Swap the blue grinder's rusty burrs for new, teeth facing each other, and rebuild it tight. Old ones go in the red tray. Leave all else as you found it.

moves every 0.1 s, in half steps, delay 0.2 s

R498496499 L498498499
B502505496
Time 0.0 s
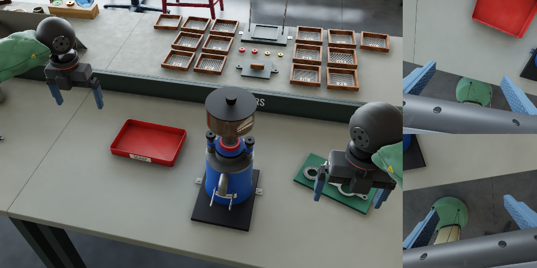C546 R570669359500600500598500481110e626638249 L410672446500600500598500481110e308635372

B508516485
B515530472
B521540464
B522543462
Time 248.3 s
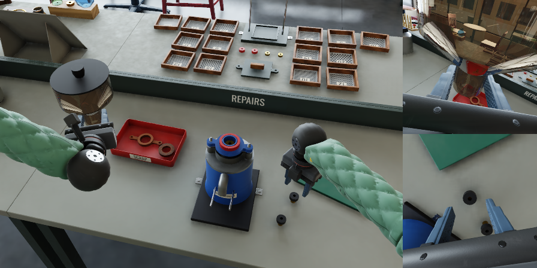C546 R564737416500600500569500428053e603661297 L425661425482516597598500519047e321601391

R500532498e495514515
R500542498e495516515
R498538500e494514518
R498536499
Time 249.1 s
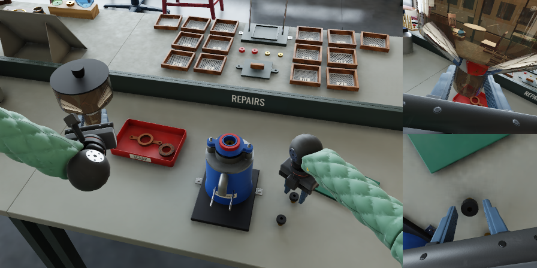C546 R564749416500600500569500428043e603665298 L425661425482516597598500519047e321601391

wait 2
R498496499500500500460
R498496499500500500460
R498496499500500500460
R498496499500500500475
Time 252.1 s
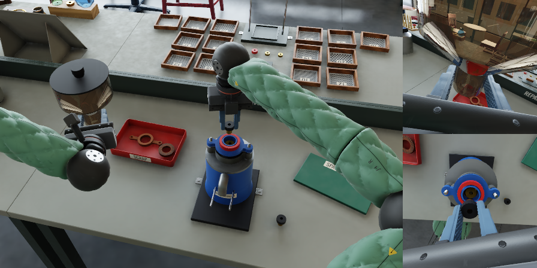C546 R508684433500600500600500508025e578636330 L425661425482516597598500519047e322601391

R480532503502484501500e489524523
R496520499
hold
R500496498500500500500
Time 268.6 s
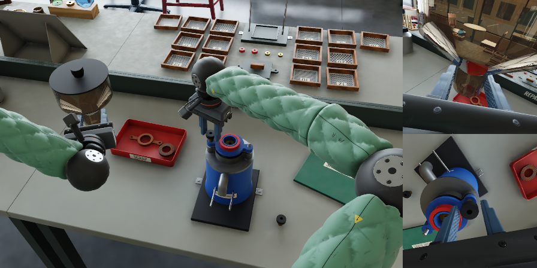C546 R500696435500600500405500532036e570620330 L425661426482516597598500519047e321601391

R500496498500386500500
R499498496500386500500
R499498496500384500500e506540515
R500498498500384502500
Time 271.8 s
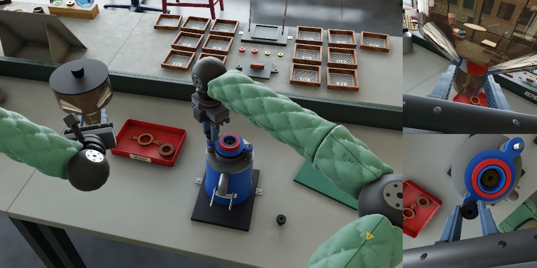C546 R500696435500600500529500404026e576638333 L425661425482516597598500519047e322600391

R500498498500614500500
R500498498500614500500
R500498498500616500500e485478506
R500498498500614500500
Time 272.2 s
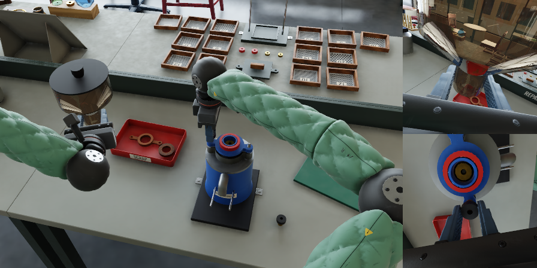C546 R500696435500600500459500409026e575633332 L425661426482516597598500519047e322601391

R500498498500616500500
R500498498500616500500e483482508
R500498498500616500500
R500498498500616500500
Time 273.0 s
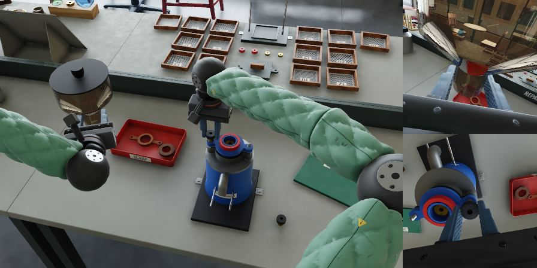C546 R500696435500600500411500545026e570621330 L425661426482516597598500519047e322601391

R500498498500614500500
R500498498500616500500e473472508
R500498498500614500500
R500498498500614500500
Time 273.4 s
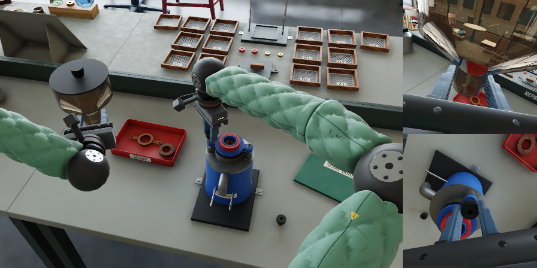C546 R500696435500600500472500596026e566613329 L425661426482516597598500519047e322601391

R500498498500606500500e469470507
R500498498500568500500
R500496498500528500500
hold
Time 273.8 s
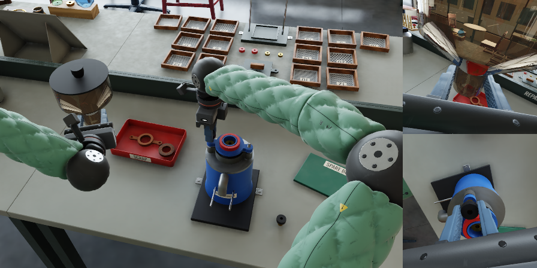C546 R500696435500600500540500592026e561605328 L425661426482516597598500519047e322601391

hold
R500496498500494500510
R500496498500480500500
R500496498500444500500
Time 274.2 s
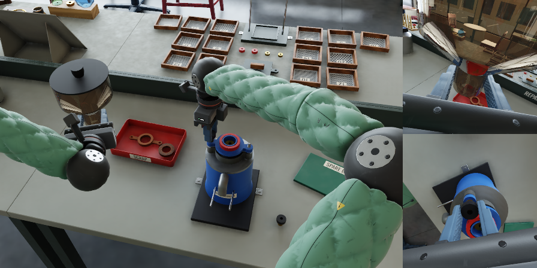C546 R500696435500600500541500591026e561605328 L425661426482516597598500519047e321601391

R500498498500408500500
R501498498500390500500
R501498498500386500500e519548518
R501496498500386500500
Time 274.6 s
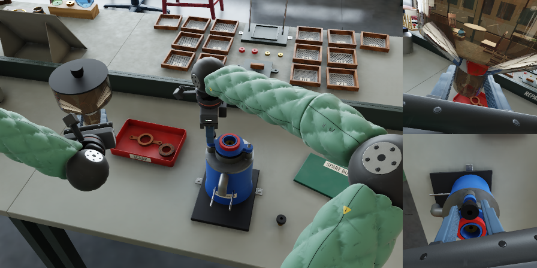C546 R500696435500600500478500598036e565612329 L424661426482516597598500519047e321601391

R499496496500384500500
R499498496500388500500e512544516
R500498498500386500500
R500498498500386500500
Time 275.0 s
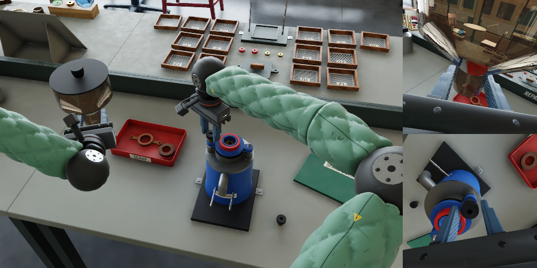C546 R500696435500600499414500550036e569619330 L425661426482516597598500519047e322601391

R500498498500386502500e510544516
R500498498500386502500
R500496498500384500500
R500496498500386500500e504536516
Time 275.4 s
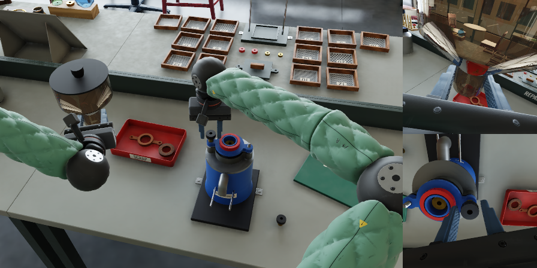C546 R500696435500600500404500471036e572626331 L425661426482516597598500519047e321601391

R500496498500386500500
R500498498500388500500
R499500496500386500500e503534514
R500496498500386502500
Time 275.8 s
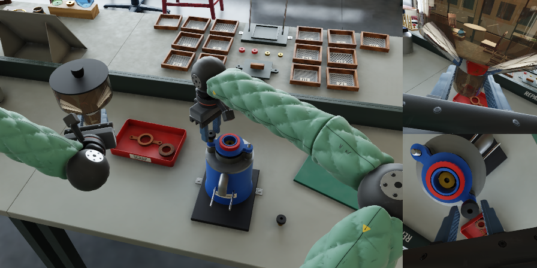C546 R500696435500600500455500411036e574632333 L425661426482516597598500519047e321601391

R500496498500386500500
R500498498500386500500e499532515
R500498498500386500500
R500496498500388500500e499528513
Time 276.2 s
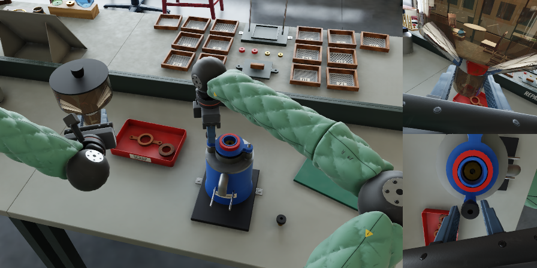C546 R500696435500600500534500406036e576637333 L425661426482516597598500519047e322601391

R500496498500386500500
R499498496500386500500e499528513
R501498498500384500500
R500496498500386500500e497526513
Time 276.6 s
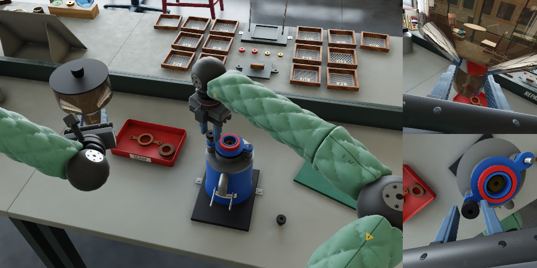C546 R500696435500600500587500451036e577642334 L425661426482516597598500519047e321601391

R500498498500394500500
R500496498500430500500
R501498498500472500500
hold
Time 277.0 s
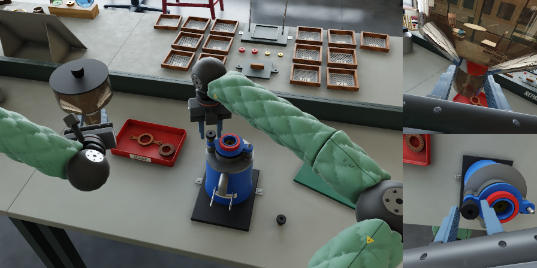C546 R500696435500600500598500518036e577646334 L425661426482516597598500519047e321601391

hold
R500496498500506500463
R500496498500518500500
R500496498500554500500e490490509
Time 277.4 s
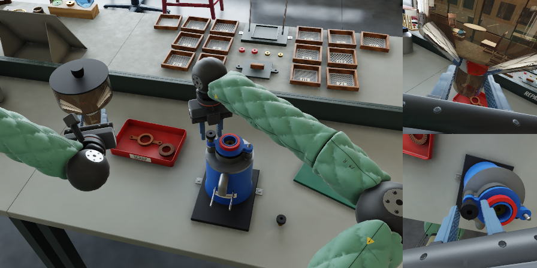C546 R500696435500600500598500520036e577646334 L425661426482516597598500519047e321601391

R499498496500592500500
R500496498500612500500
R500496498500616500500e489486507
R500496498500616500500
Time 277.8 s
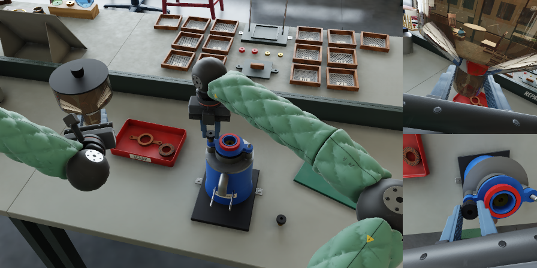C546 R500696435500600500594500466025e577643334 L425661426482516597598500519047e322601391

R500496498500614500500
R500496498500612500500e489486507
R500496498500616500500
R500496498500614500500
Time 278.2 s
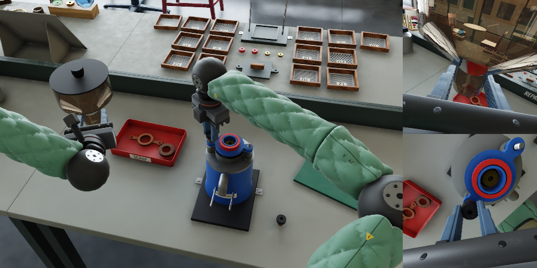C546 R500696435500600500539500408025e576638333 L425661426482516597598500519047e321601391

R500496498500616500500e487482507
R500496498500614500500
R500496498500616500500
R500496498500616500500e483480508
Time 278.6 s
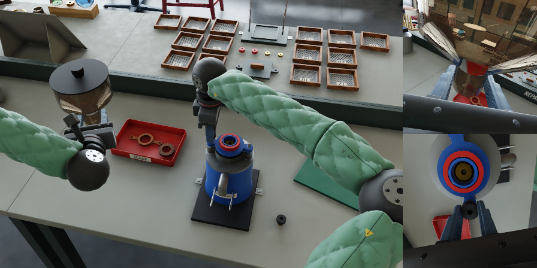C546 R500696435500600500450500413025e575633332 L425661426482516597598500519047e322600391

R500496498500614500500
R500496498500614500500
R500496498500614500500e481478508
R500496498500616500500
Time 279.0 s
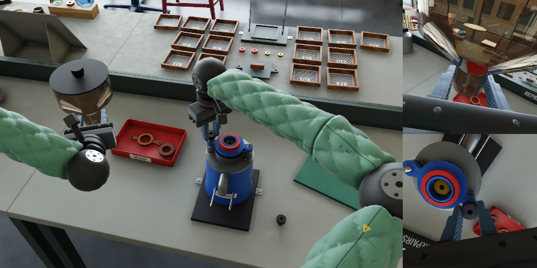C546 R500696435500600500403500475025e573628331 L425661426482516597598500519047e322601391

R500496498500616500500
R500496498500616500500e478476509
R500496498500616500500
R500496498500616500500
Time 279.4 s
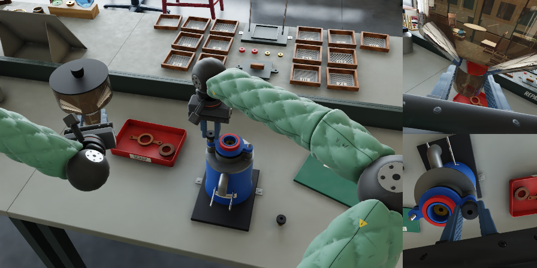C546 R500696435500600500416500554025e570621330 L425661426482516597598500519047e321601391

R500496498500616500500e475472508
R500496498500614500500
R500496498500614500500e471470509
R500496498500614500500
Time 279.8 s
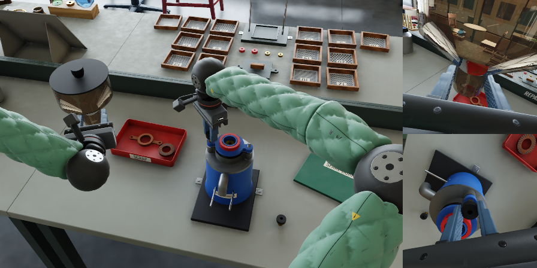C546 R500696435500600500481500598025e566614330 L425661426482516597598500519047e321601391

R500496498500608500500
R500496498500570500500
R500496498500526500500
hold
